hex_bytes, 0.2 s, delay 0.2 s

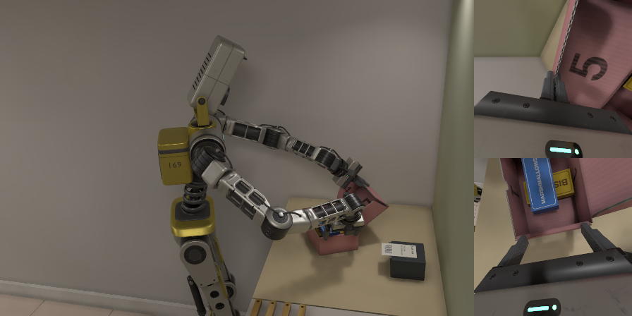R 316 1013 1605, -9 86 50, 99 0 17, 105. L 440 905 1779, 76 64 13, -63 77 -11, 2. Base. Camera 1897, -2 39 92, 100 6 0

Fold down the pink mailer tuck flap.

8008008008008008000BD7FE8128088247FE803FE0800800800
